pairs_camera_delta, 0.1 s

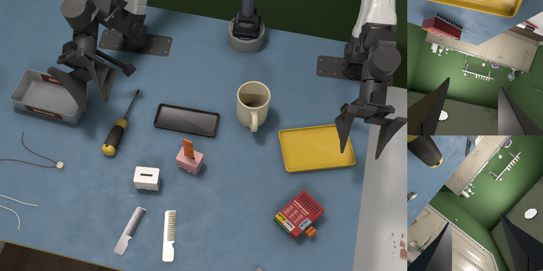R -251 -78 1231, -1 93 -37, 78 -23 -58, 75. L 347 35 1191, -17 96 -20, 98 18 0, 75. Camera 2070, -2 -49 -87

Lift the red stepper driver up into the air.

L: position x=-14 y=+14 z=-13 rotation rx=+7.6 ry=+10.1 rz=+2.2
